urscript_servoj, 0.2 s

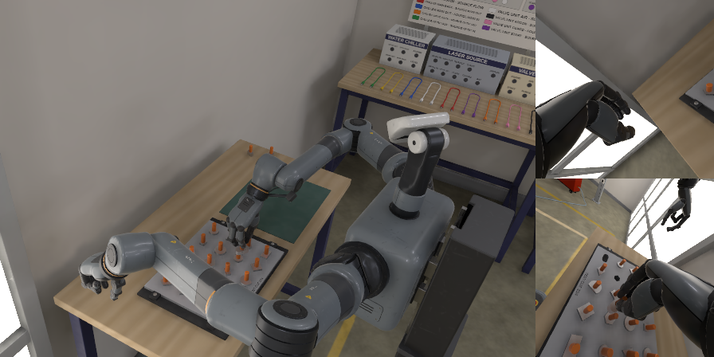R joints 73 53 -70 127 81 -53 6, 430 63 108, 0 -1 -100, 12 99 -1, 4, tips 17 35 123, 24 54 125, 6 56 125, -13 42 57. L joints 50 119 -57 120 94 -41 26, 522 456 187, 0 1 -100, -100 0 0, 23, tips 17 -27 124, 25 -66 125, 6 -66 124, -13 -40 66. Torso joints 635. Base. Camera -109 901 1043, 41 -71 -58, -82 -56 10
servoj([1.2658, 0.9256, -1.2222, 2.2216, 1.4111, -0.9171, 0.1128]) # right
rq_move(245) # right
set_thumb([0.017, 0.035, 0.123]) # right
set_index([0.024, 0.054, 0.125]) # right
set_middle([0.006, 0.056, 0.125]) # right
set_ring([-0.013, 0.042, 0.057]) # right
servoj([0.8749, 2.0765, -0.9901, 2.0947, 1.6451, -0.7137, 0.4473]) # left
rq_move(195) # left
set_thumb([0.017, -0.027, 0.124]) # left
set_index([0.025, -0.066, 0.125]) # left
set_middle([0.006, -0.066, 0.124]) # left
set_ring([-0.013, -0.040, 0.066]) # left
set_torso([0.635])
set_base([0.000, 0.000, 0.0000])

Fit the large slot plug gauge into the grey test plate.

servoj([1.3038, 0.7662, -1.2406, 2.1310, 1.4630, -0.9264, -0.0094]) # right
rq_move(255) # right
set_thumb([0.018, 0.043, 0.121]) # right
set_index([0.024, 0.051, 0.123]) # right
set_middle([0.006, 0.052, 0.123]) # right
set_ring([-0.013, 0.042, 0.056]) # right
servoj([0.8658, 2.0738, -0.9985, 2.0984, 1.6312, -0.6977, 0.4556]) # left
set_ring([-0.013, -0.041, 0.066]) # left
set_torso([0.641])
set_base([0.000, 0.000, -0.0003])
